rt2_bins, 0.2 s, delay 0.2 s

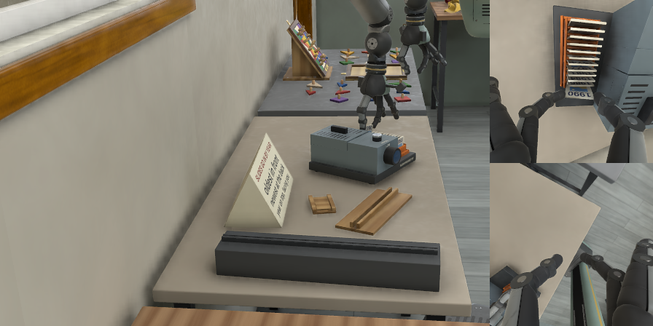R 350 -412 192, 0 0 -100, -72 -70 0, 27, tips 0 -23 145, 23 99 132, 0 21 147, -23 103 129. L 394 -64 104, 5 12 -99, 28 95 13, 43, tips 0 44 145, 23 -103 128, 0 -17 146, -23 -103 128. Base. Camera -138 1845 702, 42 -84 -34, -90 -43 -6

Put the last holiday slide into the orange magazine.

0 128 128 128 128 128 128 200 128 128 128 128 128 128 128 128 128 128 128 128 129 132 122 115 130 128 197 128 128 128 128 128 128 128 128 128 128 128 128 128 128 128
